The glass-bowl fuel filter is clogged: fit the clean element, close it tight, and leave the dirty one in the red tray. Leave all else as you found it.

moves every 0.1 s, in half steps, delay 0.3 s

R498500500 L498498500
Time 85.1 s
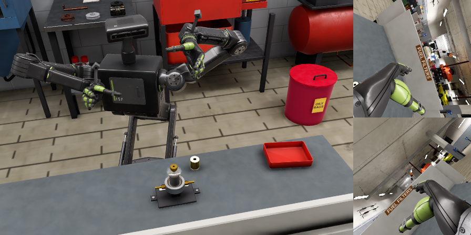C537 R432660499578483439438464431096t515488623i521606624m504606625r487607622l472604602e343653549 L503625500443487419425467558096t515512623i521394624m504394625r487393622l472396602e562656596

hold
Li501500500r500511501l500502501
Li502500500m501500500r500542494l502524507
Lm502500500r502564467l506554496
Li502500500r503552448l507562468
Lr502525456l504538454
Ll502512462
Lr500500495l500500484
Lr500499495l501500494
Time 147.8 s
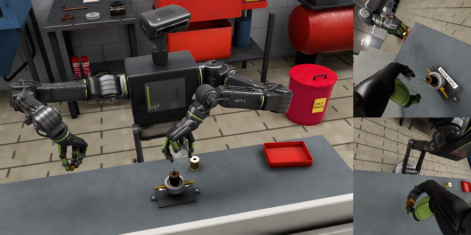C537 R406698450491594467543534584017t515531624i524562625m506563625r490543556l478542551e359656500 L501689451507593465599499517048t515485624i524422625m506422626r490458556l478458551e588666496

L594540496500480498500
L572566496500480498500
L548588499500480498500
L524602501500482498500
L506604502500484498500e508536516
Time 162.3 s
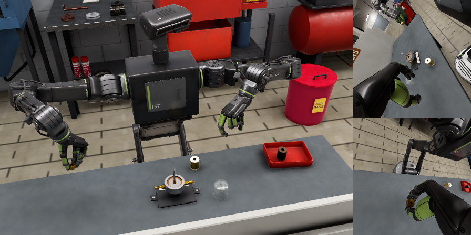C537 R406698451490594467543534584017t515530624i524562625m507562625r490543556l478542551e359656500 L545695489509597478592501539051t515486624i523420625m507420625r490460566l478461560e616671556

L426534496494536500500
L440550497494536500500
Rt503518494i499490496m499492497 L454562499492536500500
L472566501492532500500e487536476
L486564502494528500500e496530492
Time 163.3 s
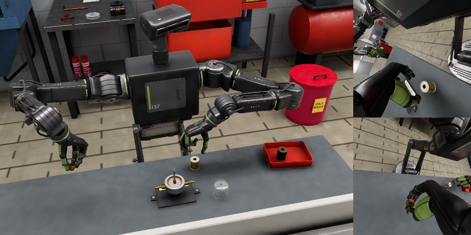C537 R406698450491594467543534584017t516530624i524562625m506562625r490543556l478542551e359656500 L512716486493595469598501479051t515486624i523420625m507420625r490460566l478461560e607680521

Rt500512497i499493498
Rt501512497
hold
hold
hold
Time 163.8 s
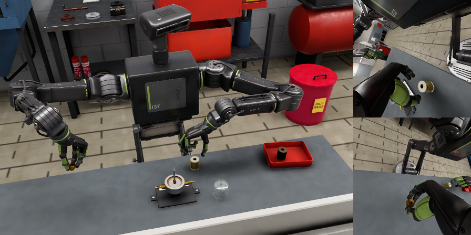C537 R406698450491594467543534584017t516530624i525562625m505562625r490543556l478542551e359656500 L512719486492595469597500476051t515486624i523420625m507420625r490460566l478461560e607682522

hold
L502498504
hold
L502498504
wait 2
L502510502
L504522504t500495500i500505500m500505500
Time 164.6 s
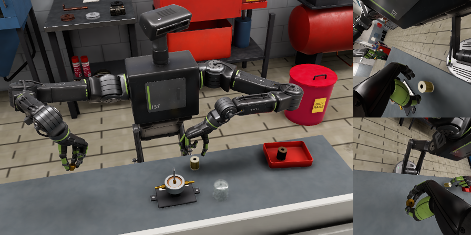C537 R406698450491594467543534584017t516530624i525562625m505562625r490543556l478542551e359656500 L512719486492595469597500477051t515486624i523420625m507420625r490460566l478461560e607681522

L504540504
L502550504t500495500i500505500m500505500
L502544504t500496500i500505500m500505500
L502530504t500496500i500505500m500505500
L502514502t500496500i500505500m500505500
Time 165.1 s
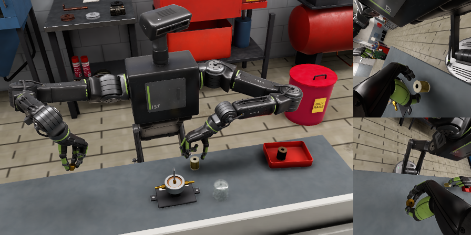C537 R406698450491594467543534584017t516530624i525562625m505562625r490543556l478542551e359656500 L512725487492595469597500477043t515482625i523424625m506424625r490460566l478461560e608684523

Lt500496500i500505500m500505500
Lt500496500i500505500m500505500
L500498502t499500500i500505500m500501500
Lt500498500i500501500m500501500
Lt501486497i500505499m500506498r500500499l501500499
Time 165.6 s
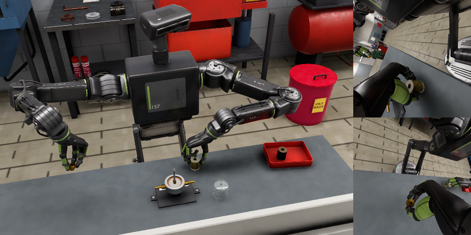C537 R406698450491594467543534584017t516530624i525562625m505562625r490543556l478542551e359656500 L513731487492595469597501477032t515478625i523432625m506431626r490460566l478461560e608688524

Lt503474493i499509497m499512496r500500497l501500497
Lt503467488i498515495m499516493
Lt503469489r500500497l501500497
Rt500512497i498492498m501495499 Lt503469489i498516495m499517493r500500497l501499497
hold
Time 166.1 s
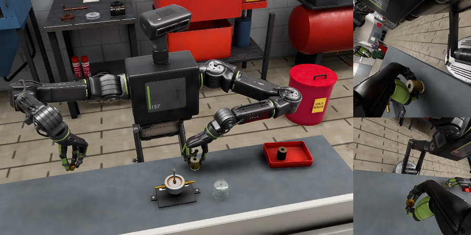C537 R406698450491594467543534584017t516530624i525562625m505562625r490543556l478542551e359656500 L512731487492595469597501477028t515475624i524434625m506432626r490460564l479461558e608688524

Lr500500497l500500498
Lr500500497l500500498
hold
hold
L502488502r500499498l500499498
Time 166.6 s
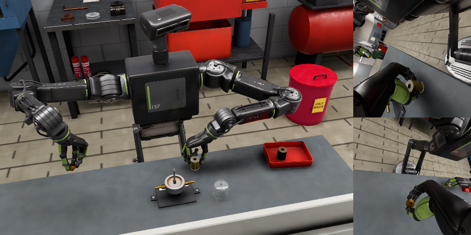C537 R406698450491594467543534584017t515530624i524562625m506563626r490543556l478542551e359656500 L512731487492595469597501477027t516475624i524434625m505432625r490460560l479461554e608688524

L502476502
L500460500
L500444502500502500500t502469489r500499499l500499499
Rt502513496m500494497 L500422502
L500406498500502500500e496450482
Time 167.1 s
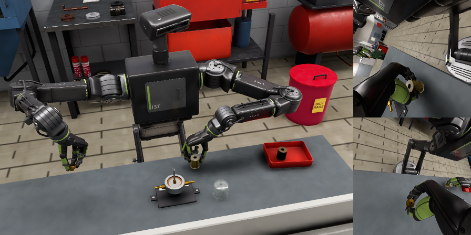C537 R406698450491594467543534584017t515530624i524562625m506563626r490543556l478542551e359656500 L513727487492595469597501477027t516475624i524434625m505432625r490459557l478459552e608686524

L494402488502502500500r499498499
L485406476502504500500
L475418457
L465432439500504500500
L458450427
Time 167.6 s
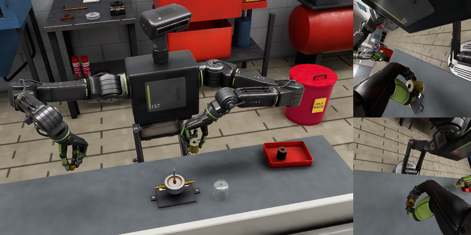C537 R406698450490594467543534584017t515530624i524562625m506562625r490543556l478542551e359656500 L511705485492595469597500475027t515475624i524434625m505432625r490458556l478459551e607676519

L454462421500502500500
L452472419500502500500e437480437
L454480421500502500500e437480445
L463494435500502500500
L475508455498502500500
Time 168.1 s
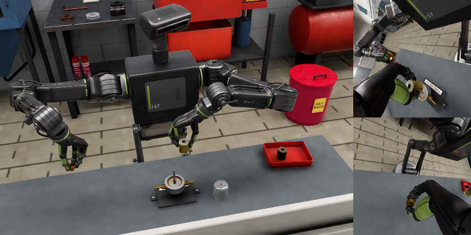C537 R406698450490594467543534584017t515530624i524562625m506562625r490543556l478542551e359656500 L501690466491595471596500472027t515475624i524434625m505432625r490457556l478459551e594669502

L487516476
L498516492
L502510500
L502504502
Rt503513497
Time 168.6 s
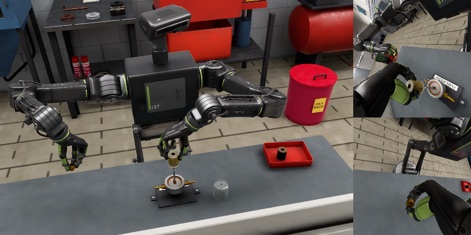C537 R406698450491594467543534584017t515530624i524562625m506562625r490543556l478542551e359656500 L493691453491595471595500470027t515475624i524434625m505432625r490457556l478459551e582668492

hold
hold
hold
L502498504
hold
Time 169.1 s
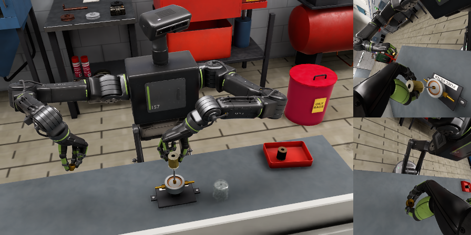C537 R406698450491594467543534584017t516530624i524562625m506562625r490543556l478542551e359656500 L493692452491595471595500470027t515475624i524434625m505432625r490457556l478459551e582669492

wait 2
L500508502
Rt500513496i498492497 L500518502
L502526504
L502530504
L502542504
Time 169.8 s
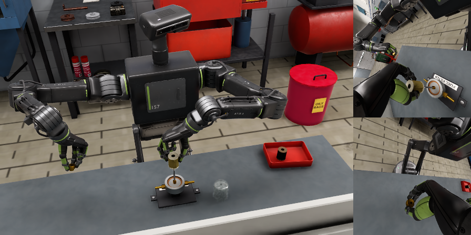C537 R406698450491594467543534584017t516530624i524562625m506562625r490543556l478542551e359656500 L493693452491595471595500470027t515475624i524434625m505432625r490457556l478459551e582669492

L502552502t501469489i497517495m501516494
L502552502e504526504
L500544504e504518504
L500534504e504516504
L502528504e500518502
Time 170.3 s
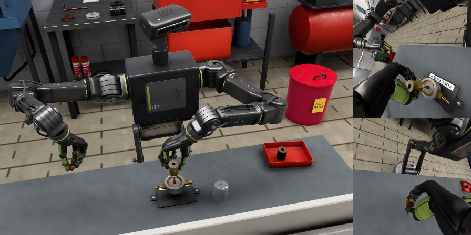C537 R406698450491594467543534584017t515530624i524562625m506562625r490543556l478542551e359656500 L493704452491595471595500470027t515475624i523434625m506432625r490457556l478459551e583675492

L502526502e504516504
L502530502t505468489e500516502
L502532502e500516502
L502528500e500514502
L502528502i499514495e498512500
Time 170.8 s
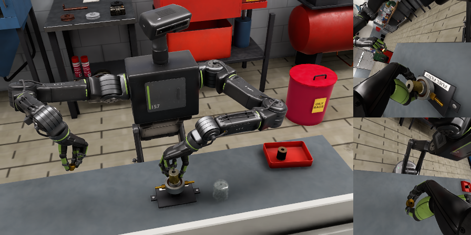C537 R406698451491594467543534584017t515530624i524562625m506562625r490543556l478542551e359656500 L493713453490595470595500470027t512475624i523435626m507432626r490457556l478459551e584679493

L502526502502502498500
L502520500
L504514502
L502512502
L502512502
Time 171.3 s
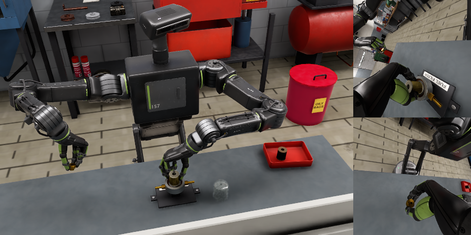C537 R406698451491594467543534584017t515530624i524562625m506562625r490543556l478542551e359656500 L493715453489595469595501470027t512476624i523436625m507433625r490457555l478458551e584681494

hold
hold
L502512502502498498500t503483496i499507498m499508498
L502512502502496498500t500499500i500501500m500501500
Lt500502500i500498500m500498500
L504508500t501503500i500495500m501496500
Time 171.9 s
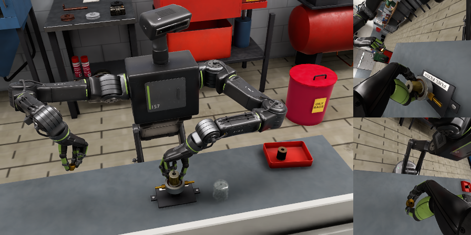C537 R406698451491594467543534584017t515530624i524562625m506562625r490543556l478542551e359656500 L493715453490595470595501470027t512476624i523436625m507433625r490457556l478458551e584681493

L504496502t501508499i500488500m500489500r500502503l500501502
L504476504t502510499i500484500m500488500r500502504l501502505
L504442504t502506500i500489500m499493500r500502508l500501504
L504418502500496502500t502503500i500495500m499497500r500501504l501502504
Re500500500 L518418500500484500500t501510500i500490500m499489500l501501504e510450506
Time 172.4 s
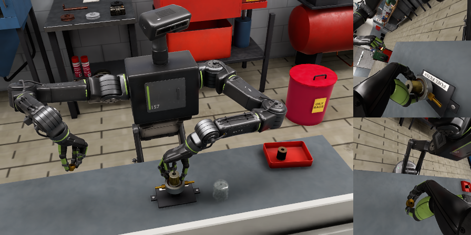C537 R406698450491594467543534584017t515530624i524562625m506562625r490543556l478542551e359656500 L493715452491595471596500471042t513483624i524428625m507425625r490458557l478459552e584680493

L538434497502472498500t501509500r500500502l501501504e528452521
L568456494502466498500i500492500
L590478494502464500500
L600492494500464500500r500500502
L600504494500464498500
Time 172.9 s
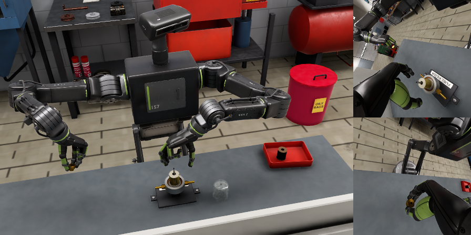C537 R406698450491594467543534584017t515530624i524562625m506562625r490543556l478542551e359656500 L498697452496595470599500485069t515495624i524411625m506411625r490459563l479461558e586670495

L590516494498464498500
L578530494498464498500e541508555
L560546497498466498500e533512547
L546558497496466498500e525512539
Re500504500 L530564499496470498500e517520528
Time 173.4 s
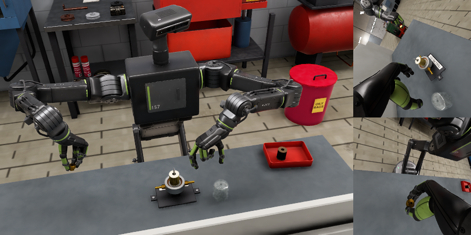C537 R406698450491594467543534584017t515530624i524562625m506562625r490543556l478542551e359656500 L524698450506595470598500519072t515497624i524410625m506409625r490459565l479461559e601670510

L514556502496476498500
L504542502496484500500
L502526502498490500500
Ri499493498 L502512502
L500504502
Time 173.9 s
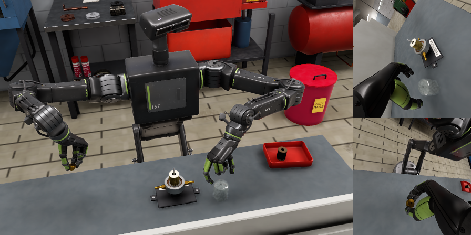C537 R406698450491594467543534584017t515530624i524562625m506562625r490543556l478542551e359656500 L533713449515594470589500545072t515497624i524410625m506409625r490459565l479461559e607674519

L500502502
hold
hold
hold
hold
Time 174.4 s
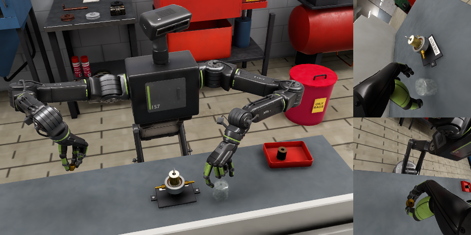C537 R406698450491594467543534584017t515530624i524562625m506562625r490543556l478542551e359656500 L533716449516594470588500548072t515497624i524410625m506409625r490459565l479461559e607676520

L502508502t500493500i500506500m500505500
L502522504
L502540504i500506500m500505500
L502550504498498500500t500495500i500506500m500505500
L502544504t500495500i500505500m500505500
L500530504500500500500i500505500m500505500
L500514502t500496500i500505500m500505500
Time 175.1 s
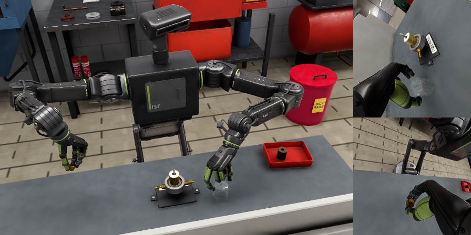C537 R406698450491594467543534584017t515530624i524562625m506562625r490543556l478542551e359656500 L533722449516594470588500548060t515490624i524416625m506415625r490459565l479461559e607678520

Lt500501500i500505500m500505500
Li500499500m500505500
Lt500497500i500501500m500501500
Lt501487499i500504500m500502499r500500499l500499499
Lt501479497i499509499m500506498r500500497l501500497
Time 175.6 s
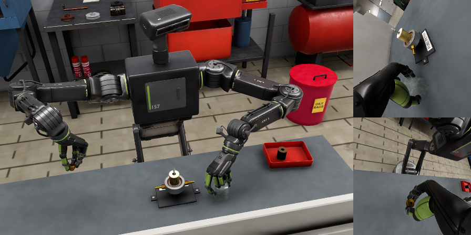C537 R406698450491594467543534584017t515530624i524562625m506562625r490543556l478542551e359656500 L533728449516594470588500548051t515488624i524423625m506422625r490459565l479461559e607682521

Lt502478497i499510499m500509498
Li499512498m500511498r500500497l501499497
Lr500500497l501499497
hold
Lr500499497l500500498
hold
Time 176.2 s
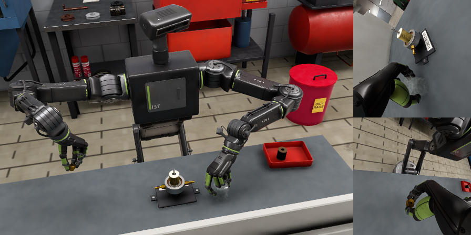C537 R406698450490594467543534584017t515530624i524562625m506562625r490543556l478542551e359656500 L533728449516594470588500548047t515484624i524422625m506422625r490459562l479461556e607682521

L502496502t502479496r500499497l500500498
L502488502
L500474502
L500456502500504500500r500499498l500499499
L500438502500508500500
L502416500500510500500e500458494
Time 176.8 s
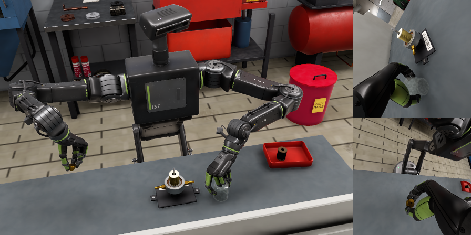C537 R406698450491594467543534584017t515530624i524562625m506562625r490543556l478542551e359656500 L534728449516594470588500548047t515485624i524423625m506422625r490458558l479460552e607682521

L500400502500512502500
L490396504500516502500t501479496r500499500l500499499
L476398505500518500500
L450414505502518500500
L426434508500518500500
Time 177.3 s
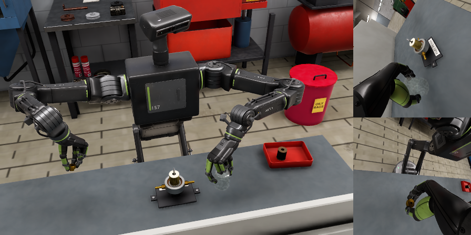C537 R406698450491594467543534584017t515530624i524562625m506562625r490543556l478542551e359657500 L534710449514594469591500542047t515485624i524423625m506422625r490458556l478459551e607673520

L410458510500518500500e455470441
L402476512500516500500e447470439
L398488510500514500500
L400502510498514500500
L416528510498512502500
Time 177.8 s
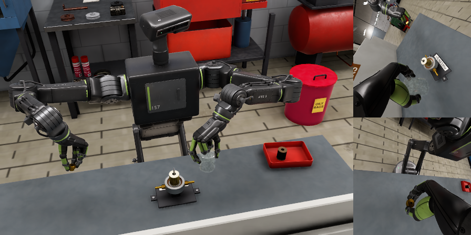C537 R406698450490594467543534584017t515530624i524562625m506562625r490543556l478542551e359656500 L518690450509594468597500525047t515485624i524423625m506422625r490457556l478458551e599664508

L440556509498510502500
L470566509
L492560504e498524496
L502542504e500516500
L502524504500500500500
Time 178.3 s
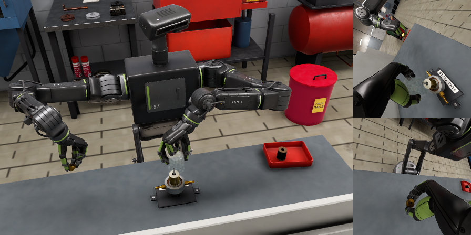C537 R406698450491594467543534584017t515530624i524562625m506562625r490543556l478542551e359656500 L494695452505594467599500514047t515485624i524423625m506422625r490457556l478458551e585664495

L502512502
L502504502
L502500502
hold
hold
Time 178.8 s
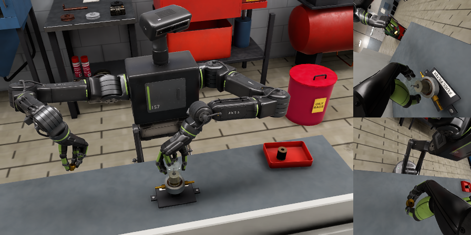C537 R406698450491594467543534584017t515530624i524562625m506562625r490543556l478542551e359656500 L492706452505594467599500513047t515485624i524423625m506422625r490457556l478458551e585669494

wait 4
L502500502
L500502502498500500500
L500504502
L500504502
L502504502
L502504504
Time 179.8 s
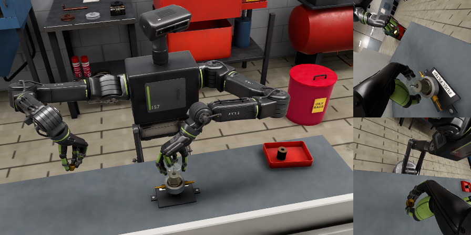C537 R406698450491594467543534584017t515530624i524562625m506562625r490543556l478542551e359656500 L492707452505594466599500513047t515485624i524423625m506422625r490457556l478458551e585669494

L502506504
L502508504
L502508502
L502508502
hold
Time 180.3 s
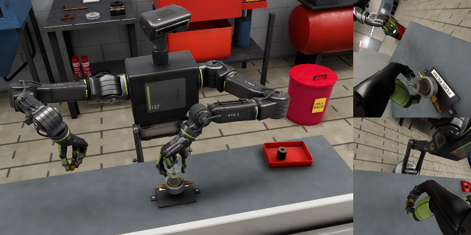C537 R406698450491594467543534584017t515530624i524562625m506562625r490543556l478542551e359656500 L492708452505594466599500513047t515485624i524423625m506422625r490457556l478458551e586670494

L502502504
L500502504500494500500
L500502502500488500500
L500500502498486500500
L500500502498486500500
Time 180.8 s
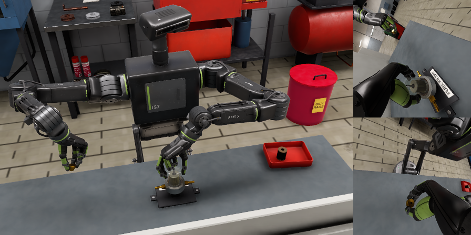C537 R406698450491594467543534584017t515530624i524562625m506562625r490543556l478542551e359656500 L492711452505594466599500513047t515485624i524423625m506422625r490457556l478458551e586672494

L500498502500490500500
L500498502500494500500
hold
L502498504
hold
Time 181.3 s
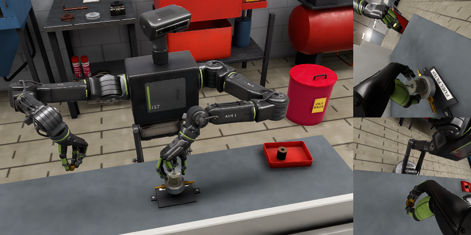C537 R406698450491594467543534584017t515530624i524562625m506562625r490543556l478542551e359656500 L492712452509594466597500524047t515485624i524423625m506422625r490457556l478458551e585671493

hold
hold
R516496502502494502500
R536494501504486504500 L502500502t502484498i499508499m500508498
R560494501506478506500 L502500502500498500500t501495500i500503500m500503500
R578492502510470506500e549446447 L502498502500496500500t500501500i500499500m500499500
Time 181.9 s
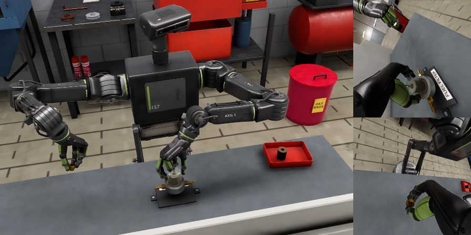C537 R406698450491594467543534584017t515530624i524562625m506562625r490543556l478542551e359656500 L492712452509594466597500525047t515485624i524423625m506422625r490457556l478458551e585671493

R586492502510466506500e561442441 L502498502t500503500i500497500m500497500
R588492502510464506500e569448440 L502496502t500504500i500495500m500495500
R586492502510464504500t501514496e575460440 L502486504t500510500i500489500m500489500r500502503l500501503
R586492502510464504500e579468442 L500468504t500508500i500491500m500492500r500501503
R588490502508464504500e583472446 L500440502500498502500t500505500i499495500r500502506l501502506
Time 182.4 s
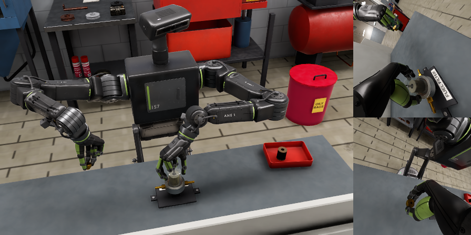C537 R422697450493596472521529593017t515530624i524562625m506562625r490543556l478542551e370645488 L492712452510594467596500527051t515487625i524421625m506421626r490457556l478458551e584671493

R588492502508464504500e587478450 L502420502500492504500l501501503
R588492502508464502500e589482454 L510414502498480508500t500499500
R586492502508462502500e591488460 L522422503496470510500r500500502l500500502
R586492502508462502500e593492464 L546444505496466510500r500500502
R586492502508464502500e593498470 L568470506498466510500
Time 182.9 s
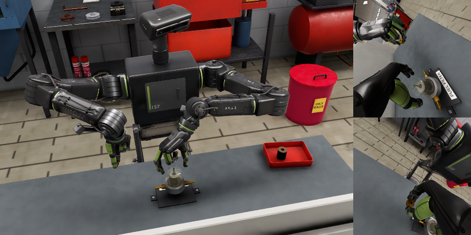C537 R445695450496598479487521597017t515530624i524562625m506562625r490543556l478542551e392636473 L492701452509594467596501529069t515496625i524412626m506412626r490459562l478460556e584665493

R588490500508464500500e595500476 L586488506496466510500r500500502l500500502
R588492502508462500500e596506480 L596500508496466510500
R586494502506462500500e596508486 L598502508496466510500
R584498502506464500500t502516495i498492497m499493498e596514490 L598504508498466510500r500501501l501500501
R574508500510468502500t502518494i498491496e592524492 L596504508498466508500
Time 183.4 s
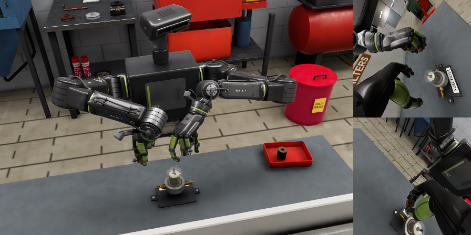C537 R469693450501599486454513588017t515530624i524562625m506562625r490543556l478542551e417634465 L506688453510594467582511556068t515495625i523412626m506411626r490459564l478461558e594660503

R560518499512474504500t502519494i498490496m500492497e584528494 L596504506496466508500
R536522499510484504500 L596504506496466508500
R514518500506492504500 L594502506496466510500
R500512500504498502500 L594502508496466508500
R496506502 L594502508498466508500
